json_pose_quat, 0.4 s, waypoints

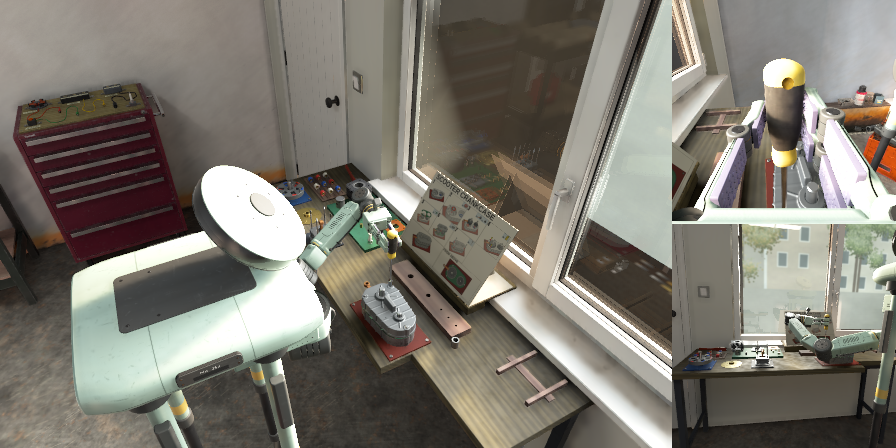R 608 217 265, -12 -99 -4, -99 12 0, 32. Base. Camera -6 -764 1209, 32 73 -60, 90 -43 -4
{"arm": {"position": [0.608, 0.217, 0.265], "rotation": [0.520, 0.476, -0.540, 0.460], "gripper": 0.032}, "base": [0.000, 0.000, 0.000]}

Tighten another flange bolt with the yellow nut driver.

{"arm": {"position": [0.577, 0.217, 0.282], "rotation": [0.487, 0.512, -0.506, 0.494], "gripper": 0.001}}
